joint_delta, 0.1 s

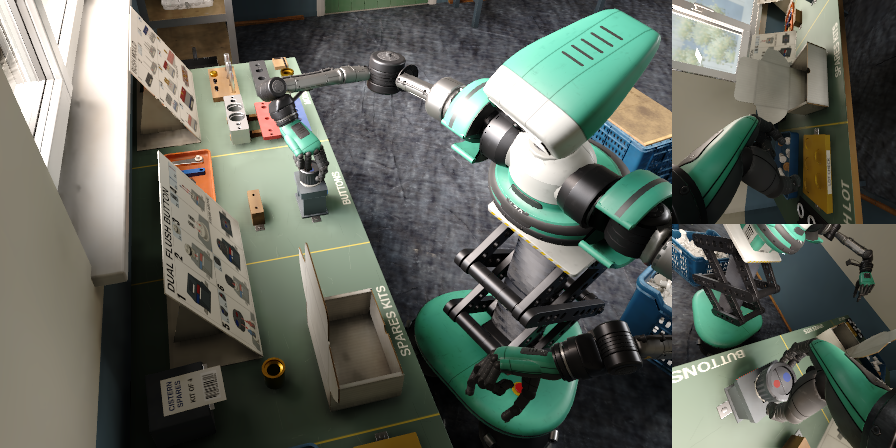R joints 80 86 -54 87 125 -104 -96, 431 -440 127, 0 0 -100, -24 97 0, 62, tips 15 8 124, 23 84 125, 6 85 125, -10 40 66, -22 39 60. L joints 108 95 -82 124 104 -42 -56, 535 297 178, 58 9 -81, -32 94 -13, 34, tips 15 -13 125, 15 -81 126, 6 -43 74, -10 -40 66, -21 -39 60. Torso joints 116. Base. Camera 1009 542 1047, -40 -59 -70, -83 55 0

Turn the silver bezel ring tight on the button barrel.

R496509499505505514512491t500505500i500495500m500495500r500500499l500500500 L500500500500500500500501t500500500i500499500m500500500r500500499l500500500 B500500500
